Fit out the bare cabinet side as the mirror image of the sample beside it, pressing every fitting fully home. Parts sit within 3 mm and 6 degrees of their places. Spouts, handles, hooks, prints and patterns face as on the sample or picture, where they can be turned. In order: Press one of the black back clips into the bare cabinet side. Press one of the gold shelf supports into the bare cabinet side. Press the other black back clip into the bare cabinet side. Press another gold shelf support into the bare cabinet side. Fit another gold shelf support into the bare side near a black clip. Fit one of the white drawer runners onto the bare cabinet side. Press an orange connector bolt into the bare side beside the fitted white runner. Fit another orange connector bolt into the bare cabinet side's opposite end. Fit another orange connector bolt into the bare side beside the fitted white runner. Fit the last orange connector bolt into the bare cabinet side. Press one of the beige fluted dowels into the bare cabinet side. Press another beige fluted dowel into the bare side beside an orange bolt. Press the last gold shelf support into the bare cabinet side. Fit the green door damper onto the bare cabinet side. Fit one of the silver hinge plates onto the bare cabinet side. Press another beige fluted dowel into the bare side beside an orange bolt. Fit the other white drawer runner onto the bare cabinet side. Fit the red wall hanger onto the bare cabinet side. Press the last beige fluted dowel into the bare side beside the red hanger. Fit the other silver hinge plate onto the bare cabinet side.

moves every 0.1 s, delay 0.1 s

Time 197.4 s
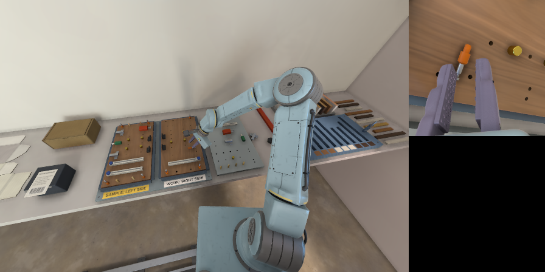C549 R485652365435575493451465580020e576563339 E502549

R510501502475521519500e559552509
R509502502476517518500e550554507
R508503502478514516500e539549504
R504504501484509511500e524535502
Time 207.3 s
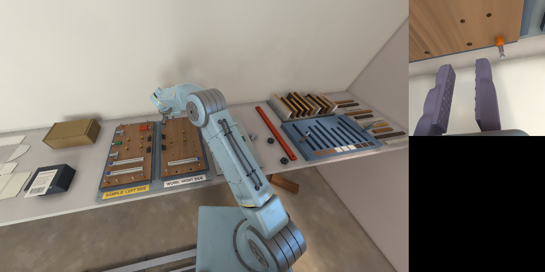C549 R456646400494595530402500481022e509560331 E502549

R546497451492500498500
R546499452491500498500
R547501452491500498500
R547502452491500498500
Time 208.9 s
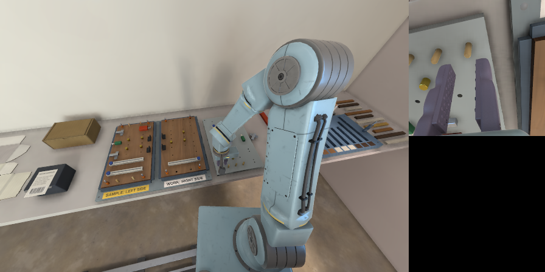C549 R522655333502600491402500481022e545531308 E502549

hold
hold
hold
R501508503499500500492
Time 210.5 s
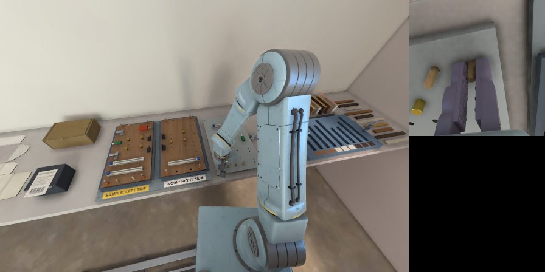C549 R523665335502599490402500481007e542538318 E502549

hold
hold
hold
hold
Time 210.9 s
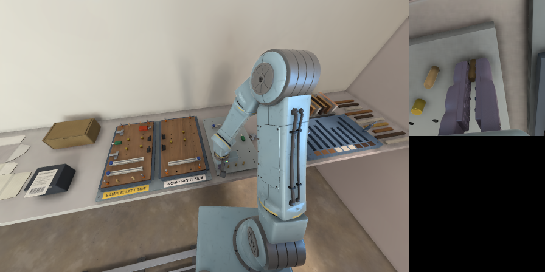C549 R523665335502599490402500481006e542538318 E502549

R500491500e508495494
R499480500
R495467500
R487459499
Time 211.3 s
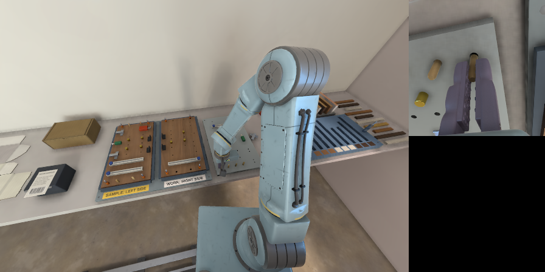C549 R523659335502600490402500481006e545533311 E502549

R470462497
R452473497
R439490496
R437506495
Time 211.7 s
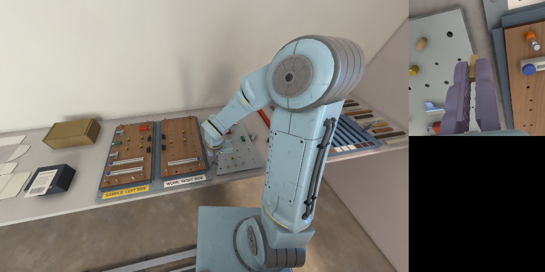C549 R507645334502600490402500481006e539530304 E502549

R446520496
R460527497
R478525499
R490518500500500501500
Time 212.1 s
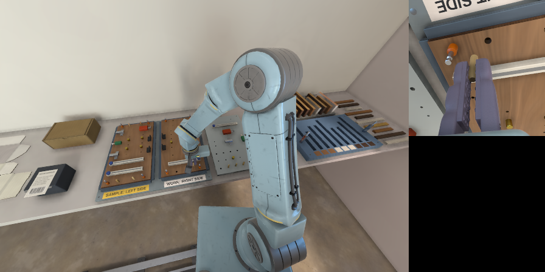C549 R486654332502599490402500480006e526537312 E502549

R498509500
hold
hold
hold
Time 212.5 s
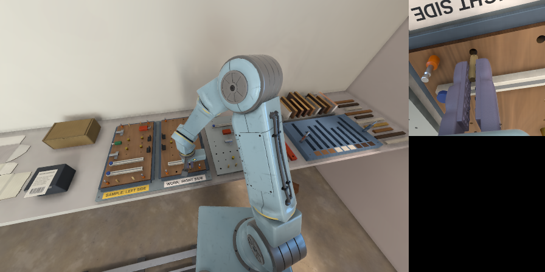C549 R485657332502599490402500481006e525539314 E502549

R501502500
R501504500
R501505500
R500504500501500500500
R500503500
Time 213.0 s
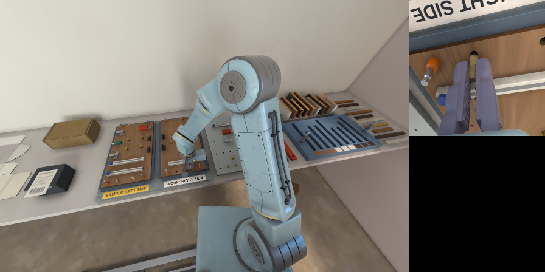C549 R486659332502599490402500481006e524539315 E502549

R500503500
R500504500
R500504500
R500506500499500500500
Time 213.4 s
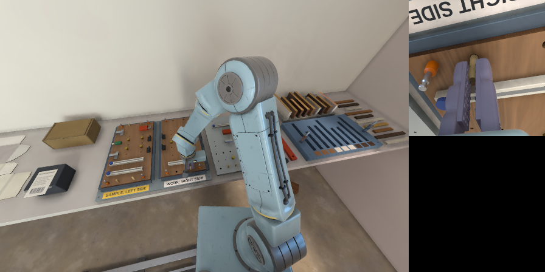C549 R485660332502600491402500481006e523540315 E502549

R500508499
R501507499
hold
hold
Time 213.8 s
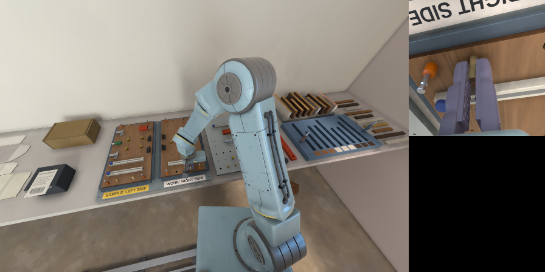C549 R485661332501600491402500481006e523540316 E502549

R501503500
R501501500500500500510
R500500500500500500508
hold
hold
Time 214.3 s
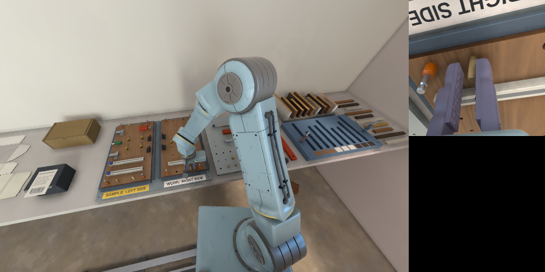C549 R485661332501600490402499481014e523540316 E502549

R501499500
R500495500502500500500
R499490500505500501500
R499487500506500501500
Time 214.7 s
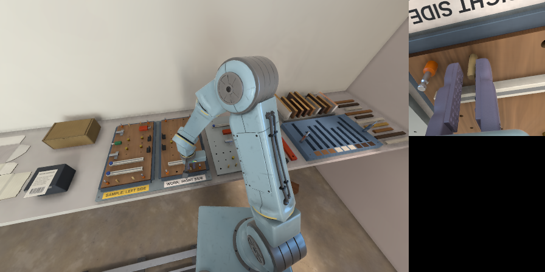C549 R485659332501600494402500481014e523538313 E502549

R500488500505500501486
R503493501503500500500
R507499501
R505503501
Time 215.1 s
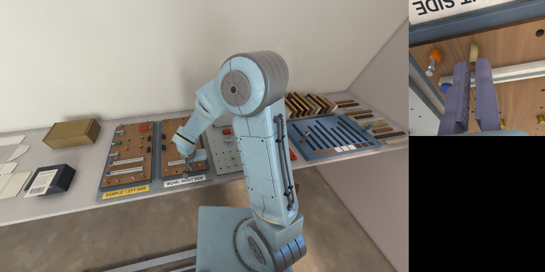C549 R487656332500600499402500481000e524535308 E502549

R502505500
R500510500
R501514499
R502518499499500499500
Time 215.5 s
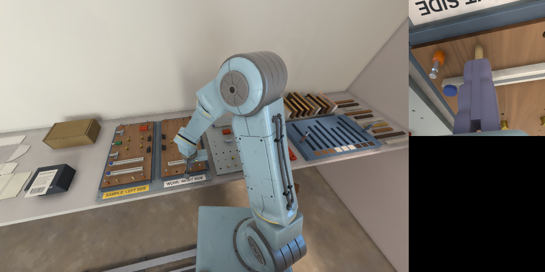C549 R487658332500600499402500481000e523536310 E502549

R502518499
R502517499
hold
hold
R501508500499500499500
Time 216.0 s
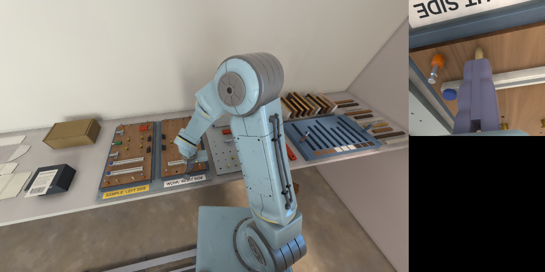C549 R487658333500600499402500481000e523537310 E502549

R502499500500500500507
R507487500500500500500
R516477501499500500522e525487490
R536478502498500499500
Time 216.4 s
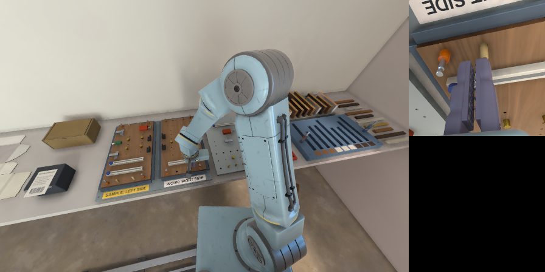C549 R491652332500600499402500481009e529533307 E502549

R556486504497500499500
R564495504496500499500
R565503504496500499500
R559509504497500499500
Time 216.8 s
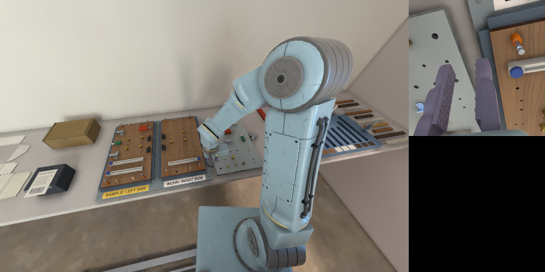C549 R516650334501600493402500480022e545529304 E502549

R550513503497500499500
R531513502
R516510501
R505505500
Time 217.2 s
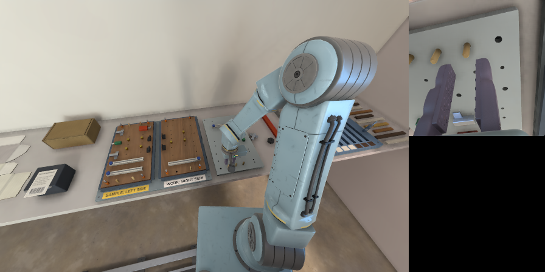C549 R531654335501600491402499480022e551531307 E502549

R502502500
hold
hold
R500508503500500500492
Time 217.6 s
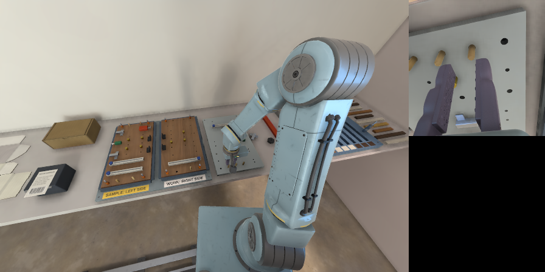C549 R532655335502600491402500480022e551531308 E502549

R501516506
R500520505
R500519502
R501515500
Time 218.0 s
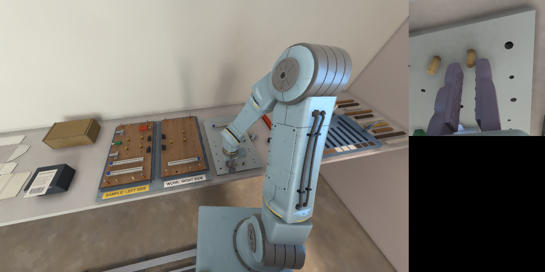C549 R532663337502600491402500480014e549536316 E502549

R503510500
R502505500500501500500
hold
hold
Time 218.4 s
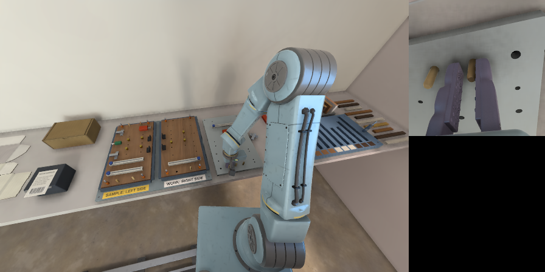C549 R533665337501600491402500481014e549537318 E502549

R500500500500500500486
hold
hold
hold
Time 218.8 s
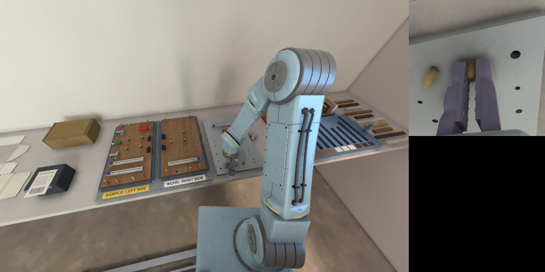C549 R533665337501600491402500481007e549537318 E502549

hold
hold
hold
hold
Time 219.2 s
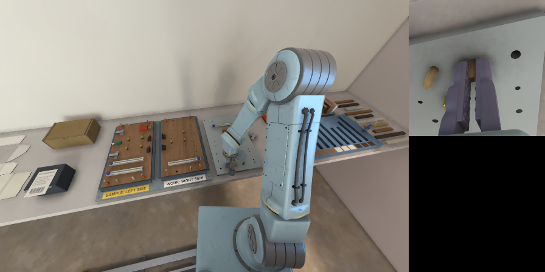C549 R533665337502600491402500481006e549537318 E502549

R500492500
R499483500
R494474499
R486469499
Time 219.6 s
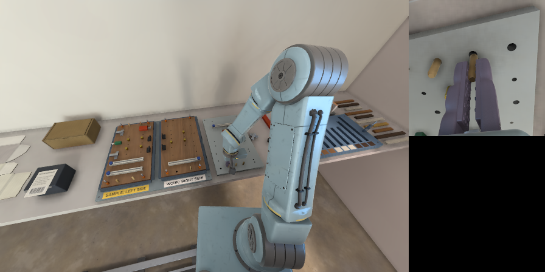C549 R531657336502600491402500481006e550533312 E502549

R469471496
R451477494e484493486
R440486493
R438493493
